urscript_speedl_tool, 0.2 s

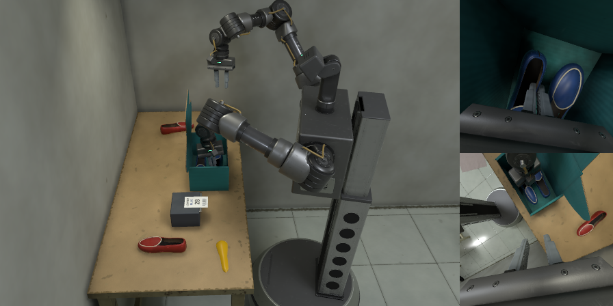R -29 814 1562, 2 99 -14, -96 6 28, 30. L -65 1108 1357, 12 99 1, -99 12 -11, 4. Base. Camera 1158, 0 61 80, 100 -1 0

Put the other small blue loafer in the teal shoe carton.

speedl(in_tool([0.000, 0.000, 0.000, 0.00, 0.00, 0.00]), a=5) # right
rq_move(185) # right
speedl(in_tool([0.003, 0.011, 0.064, 0.00, 0.00, 0.00]), a=5) # left
rq_move(254) # left
set_base([0.000, 0.000, 0.00])
